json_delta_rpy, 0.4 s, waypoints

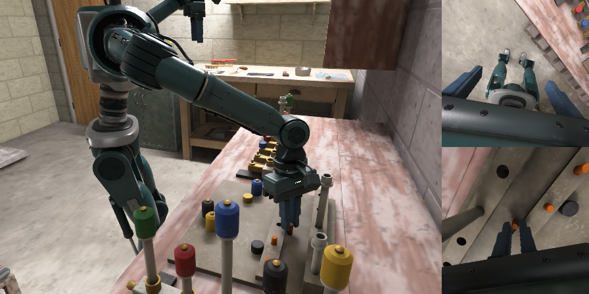R 375 -621 42, 3 -13 -99, -97 -24 0, 15. L 301 59 389, 0 0 -100, 0 -100 0, 110. Base. Camera 96 -1094 458, 23 89 -40, 97 -25 0

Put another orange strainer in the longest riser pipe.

{"right": {"position": {"x": 0.7, "y": 2.8, "z": 14.2}, "grip": 0.08}, "left": {"position": {"x": 0.2, "y": 0.3, "z": 0.2}}, "base": {"forward": 0.1, "left": 0.0, "turn_left": 0.0}}
